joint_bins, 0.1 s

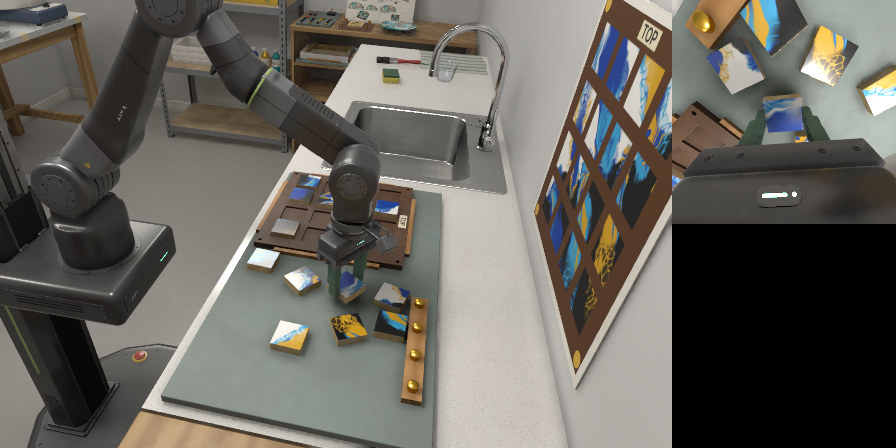R joints 0 44 76 0 60 36, 609 -66 51, 0 0 -100, -59 -81 0, 51. Torso joints 487. Base. Camera 676 -714 642, -11 81 -58, 98 17 5

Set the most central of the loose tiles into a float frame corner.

122 126 126 128 132 114 92 128 128 128 128
